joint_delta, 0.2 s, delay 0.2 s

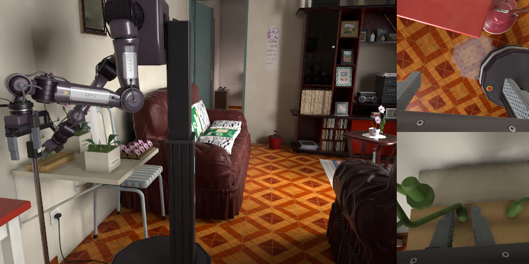R joints 47 7 -114 40 -1 -40 122, 600 -111 57, 71 -13 -69, -18 -98 0, 22. L joints -5 -3 37 110 3 -105 -40, 342 440 253, 0 0 -100, 0 -100 0, 110. Torso joints 912. Base. Camera -240 1373 542, 4 -97 -23, -100 -4 0

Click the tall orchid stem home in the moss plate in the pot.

R500495504486498510498500 B500500500
